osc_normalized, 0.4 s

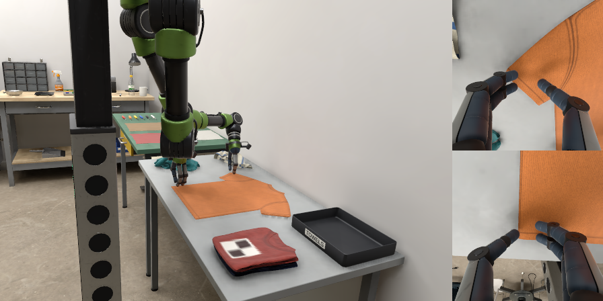R 236 255 832, 0 0 -100, 17 -99 0, 26, tips 0 -22 145, 12 21 147, -12 21 147. L 536 323 837, 1 0 -100, -26 -97 0, 32, tips 0 25 146, 12 -24 147, -12 -24 147. Base. Camera -172 -1111 1372, 41 87 -27, 91 -41 5

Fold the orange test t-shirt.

[0.002, 0.000, -0.023, 0.000, 0.000, 0.000, 0.59, 0.000, 0.000, 0.000, 0.000, 0.000, 0.000, 0.000, 0.000, 0.000, -0.001, -0.006, -0.022, 0.000, 0.000, 0.000, 0.49, 0.000, 0.000, 0.000, 0.000, 0.000, 0.000, 0.000, 0.000, 0.000, 0.000, 0.000, 0.000]
